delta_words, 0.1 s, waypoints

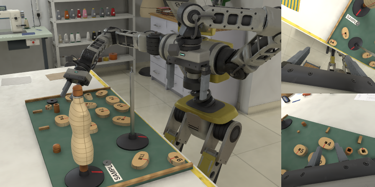R -309 511 1236, -37 64 -68, -88 0 48, 41. L 130 326 836, 0 100 0, -67 0 74, 110. Base. Camera 613, 0 38 93, 100 0 0

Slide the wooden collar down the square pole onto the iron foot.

R left 51 down 14 away 31 tipaway 2 cw 11 tipright 1 L right 0 B500500500
